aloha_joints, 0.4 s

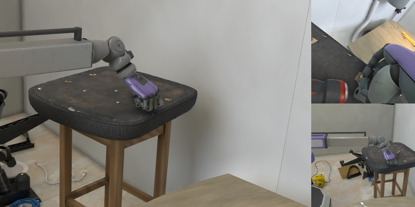R joints -61 87 312 -33 -66 80, 553 730 197, 3 19 -98, 99 -14 0, 0, tips 18 38 103, 19 57 102, 7 34 80, -8 30 72, -18 31 65. Torso joints 431. Camera 964 -712 783, -24 90 -35, 96 28 7
[-1.061, 1.522, 0.312, -0.582, -1.157, 1.403, 0.00, 0.018, 0.038, 0.103, 0.019, 0.057, 0.102, 0.007, 0.034, 0.080, -0.008, 0.030, 0.072, -0.018, 0.031, 0.065, 0.431]

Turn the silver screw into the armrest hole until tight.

[-1.066, 1.518, 0.313, -0.602, -1.176, 1.446, 0.00, 0.018, 0.040, 0.102, 0.020, 0.053, 0.101, 0.007, 0.034, 0.080, -0.009, 0.030, 0.072, -0.017, 0.032, 0.066, 0.431]
